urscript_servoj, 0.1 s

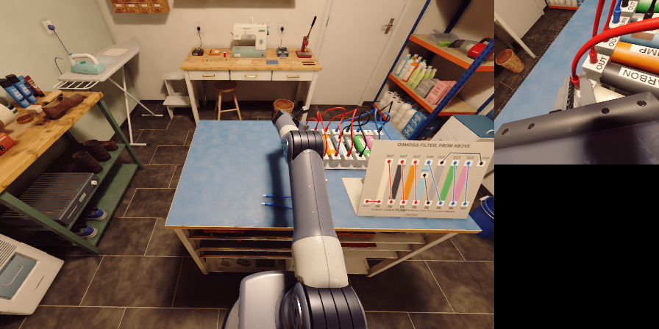R joints -1 76 30 -60 51 -97, 836 -131 93, 51 -66 -55, -78 -63 2, 13. Torso joints 517. Base. Camera 20 155 692, 68 1 -74, 2 -100 0
servoj([-0.0225, 1.3295, 0.5234, -1.0445, 0.8848, -1.7009])
rq_move(226)
set_torso([0.517])
set_base([0.000, 0.000, 0.0000])

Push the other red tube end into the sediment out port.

servoj([-0.0197, 1.3475, 0.5206, -1.0346, 0.8780, -1.7020])
rq_move(254)
set_base([0.000, 0.000, -0.0003])
